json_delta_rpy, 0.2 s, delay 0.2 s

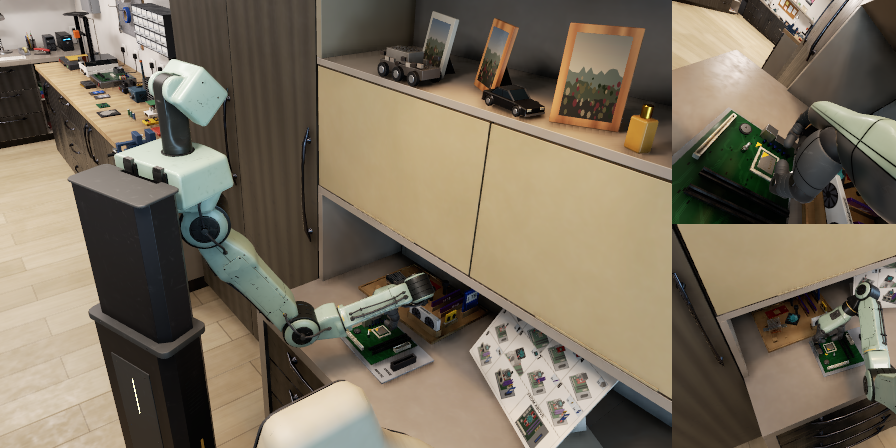R 543 -242 55, 9 8 -99, 48 87 12, 12, tips 22 34 129, 23 78 131, 8 53 89, -13 48 80. Base. Camera -702 -895 1148, 73 49 -47, 56 -83 1

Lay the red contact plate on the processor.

{"arm": {"position": {"x": 23.5, "y": 1.4, "z": 12.3}, "rotation": {"roll": -1.3, "pitch": -4.1, "yaw": -6.0}, "grip": 0.06, "thumb": {"thumb_x": 0.1, "thumb_y": 1.4, "thumb_z": 0.1}}}
